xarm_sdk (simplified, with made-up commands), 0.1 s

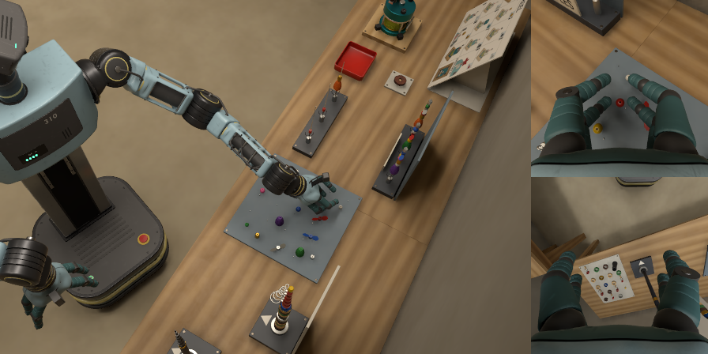R 500 -172 1132, 0 0 -100, 0 100 0, 112, tips 19 -66 131, 19 66 131, -19 66 131, -19 -66 131. L 626 548 834, 41 60 -68, 82 -57 0, 22, tips 19 19 131, 19 -19 131, -19 -19 131, -19 19 131. Base. Camera 966 -86 2239, -32 34 -88, 66 75 5
right.set_servo_cartesian([499.5, -172.4, 1131.6, -180.0, -0.1, -180.0])
right.set_gripper_position(850)
right.move_thumb(18.6, -65.8, 131.2)
right.move_index(18.6, 65.7, 131.2)
right.move_middle(-18.6, 65.7, 131.2)
right.move_ring(-18.6, -65.7, 131.2)
left.set_servo_cartesian([626.1, 548.4, 833.7, 179.9, -46.8, 55.6])
left.set_gripper_position(165)
left.move_thumb(18.6, 19.0, 131.3)
left.move_index(18.6, -18.9, 131.2)
left.move_middle(-18.6, -19.3, 130.9)
left.move_ring(-18.6, 19.4, 131.0)
base.move(0.0, 0.0, 0.0)

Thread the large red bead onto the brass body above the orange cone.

left.set_servo_cartesian([626.6, 548.6, 832.5, 179.9, -46.8, 55.6])
left.set_gripper_position(162)
left.move_thumb(18.6, 19.1, 131.3)
left.move_index(18.6, -18.9, 131.4)
left.move_middle(-18.6, -18.8, 131.2)
left.move_ring(-18.6, 18.8, 131.3)
